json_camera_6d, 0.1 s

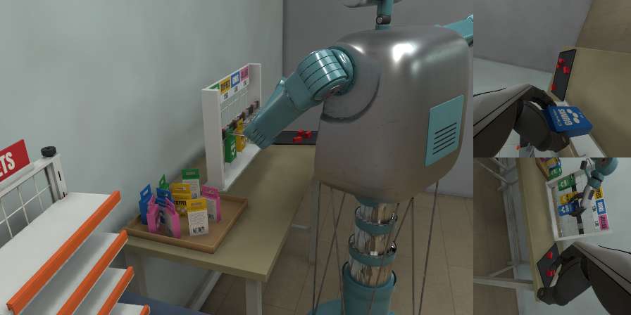R 539 -165 1693, -3 57 82, -100 2 -5, 24, tips 15 20 124, 15 74 126, 6 43 74. L 141 -132 1594, -44 73 53, -37 39 -85, 54, tips 16 -13 124, 24 -82 125, 7 -82 125. Base. Camera 703, -4 -91 -40
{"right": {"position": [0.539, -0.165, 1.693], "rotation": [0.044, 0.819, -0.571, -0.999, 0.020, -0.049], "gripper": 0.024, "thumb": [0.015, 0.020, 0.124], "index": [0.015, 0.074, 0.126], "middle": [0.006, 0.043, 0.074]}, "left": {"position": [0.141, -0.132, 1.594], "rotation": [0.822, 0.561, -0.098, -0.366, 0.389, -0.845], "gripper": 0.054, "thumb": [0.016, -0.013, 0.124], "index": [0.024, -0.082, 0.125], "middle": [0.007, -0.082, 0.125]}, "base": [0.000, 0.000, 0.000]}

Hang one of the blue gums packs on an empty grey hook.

{"right": {"position": [0.538, -0.165, 1.692], "rotation": [0.044, 0.819, -0.571, -0.999, 0.020, -0.049], "gripper": 0.024, "thumb": [0.016, 0.019, 0.124], "index": [0.015, 0.074, 0.126], "middle": [0.006, 0.043, 0.074]}, "left": {"position": [0.135, -0.132, 1.595], "rotation": [0.828, 0.554, -0.090, -0.350, 0.384, -0.854], "gripper": 0.039, "thumb": [0.015, -0.018, 0.124], "index": [0.024, -0.080, 0.125], "middle": [0.006, -0.079, 0.125]}, "base": [0.000, 0.000, 0.000]}
